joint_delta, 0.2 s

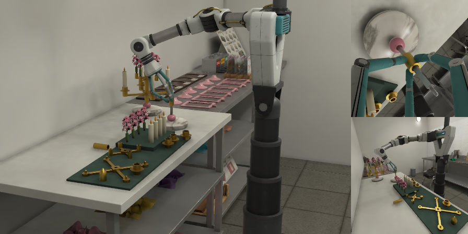R joints 89 31 -116 53 -73 98 5, 539 -274 132, -47 -15 -87, -84 -22 49, 18, tips 0 -12 198, 15 8 199, -15 9 199. Torso joints 487. Base. Camera -474 2030 728, 38 -89 -26, -92 -39 0

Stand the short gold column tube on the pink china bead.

R464486498471492470489485t500501500i484498495m516497495
